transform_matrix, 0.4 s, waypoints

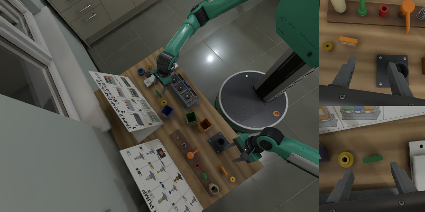R 723 -204 94, 36 8 -93, 21 -98 0, 64. L 568 289 115, 52 1 -85, 1 -100 0, 55. Camera 760 226 958, 2 -35 -94, -90 41 -17
right matrix: 0.907 0.212 0.364 0.723 0.196 -0.977 0.080 -0.204 0.373 -0.001 -0.928 0.094; gripper: 0.064
left matrix: 0.852 0.009 0.524 0.568 0.007 -1.000 0.006 0.289 0.524 -0.002 -0.852 0.115; gripper: 0.055

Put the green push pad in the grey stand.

right matrix: 0.907 0.211 0.364 0.724 0.196 -0.977 0.080 -0.204 0.373 -0.001 -0.928 0.094; gripper: 0.065
left matrix: 0.854 -0.002 0.521 0.591 -0.003 -1.000 0.000 0.350 0.521 -0.002 -0.854 0.093
